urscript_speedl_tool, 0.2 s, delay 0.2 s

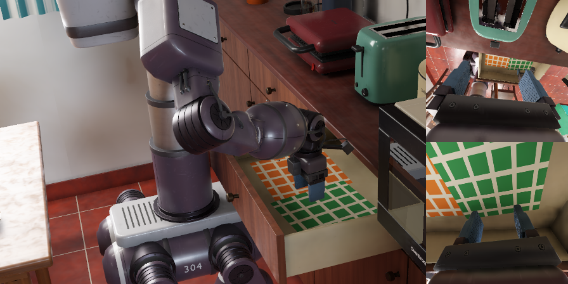R 150 886 1444, 1 100 0, 38 0 -92, 60. L 338 489 1775, 0 100 0, 26 0 -97, 94. Camera 1670, -4 45 89, 100 10 0

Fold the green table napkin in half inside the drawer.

speedl(in_tool([0.110, 0.002, 0.074, 0.00, 0.00, 0.00]), a=5) # right
rq_move(180) # right
speedl(in_tool([0.000, 0.000, 0.000, 0.00, 0.00, 0.00]), a=5) # left
rq_move(0) # left
